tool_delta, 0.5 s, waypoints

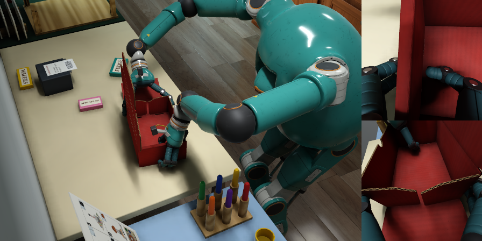R -112 990 1153, 20 53 -83, -98 6 -20, 126, tips 0 -90 135, 12 81 141, -12 82 142. L -58 1035 945, -38 91 -18, -27 8 96, 14, tips 0 15 127, 12 -17 131, -12 -15 129. Base. Camera 1039, 0 67 74, 100 -1 0

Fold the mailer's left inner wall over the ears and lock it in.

R500501504500500500500t500502502i500498501m500499501 L493498514498502500511t500509506i500499500m500496504 B500500500
